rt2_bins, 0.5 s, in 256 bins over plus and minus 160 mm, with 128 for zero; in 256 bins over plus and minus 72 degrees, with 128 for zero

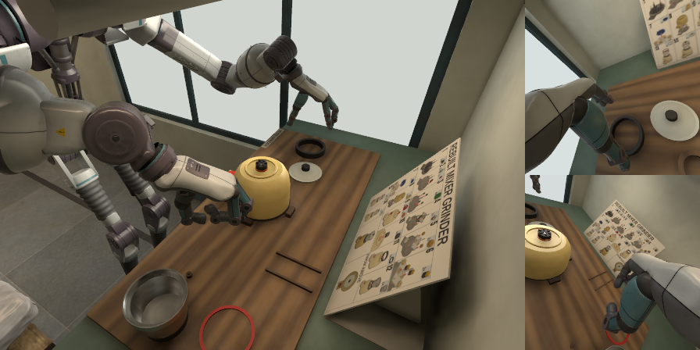R 744 -215 197, 0 0 -100, 86 51 0, 22, tips 24 29 133, 25 88 135, 9 54 93. L 707 367 136, -1 0 -100, -91 -41 1, 119, tips 21 14 152, 33 -125 155, 9 -130 154. Base. Camera 1026 -508 629, -40 67 -62, 87 50 -2

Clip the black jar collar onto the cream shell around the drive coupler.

0 128 128 128 128 128 128 209 128 128 128 128 128 128 128 128 128 128 136 103 128 129 136 0 128 128 128 128 128 128 128 128 128 128 128 128
